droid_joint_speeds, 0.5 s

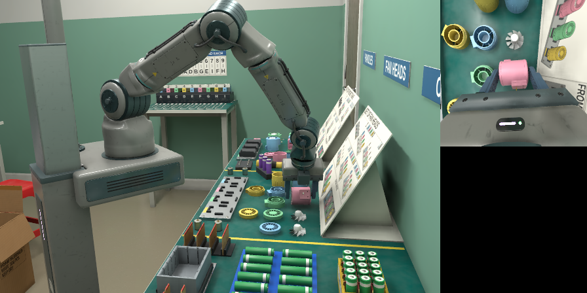R joints 67 56 28 103 1 30 -104, 461 -294 835, 24 32 -91, 80 -60 0, 65. Torso joints 583. Base. Camera -368 -1159 1285, 52 82 -24, 84 -55 -4

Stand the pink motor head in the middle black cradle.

[0.00, 0.00, 0.00, 0.00, 0.00, 0.00, 0.00, 0.77, 0.000, 0.000, 0.000, 0.000]
